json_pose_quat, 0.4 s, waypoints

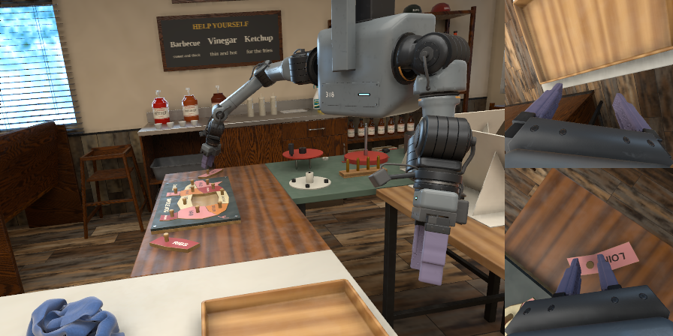R 193 -837 63, 15 -39 -91, -93 -37 0, 32. L 434 468 173, 34 13 -93, -73 -59 -35, 94. Base. Camera 911 740 487, -51 -82 -26, -83 55 -7
{"right": {"position": [0.193, -0.837, 0.063], "rotation": [0.123, 0.807, -0.550, 0.177], "gripper": 0.032}, "left": {"position": [0.434, 0.468, 0.173], "rotation": [0.136, -0.881, 0.434, -0.127], "gripper": 0.094}, "base": [0.000, 0.000, 0.000]}

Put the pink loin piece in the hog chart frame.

{"right": {"position": [0.192, -0.836, 0.038], "rotation": [0.123, 0.806, -0.550, 0.180]}}
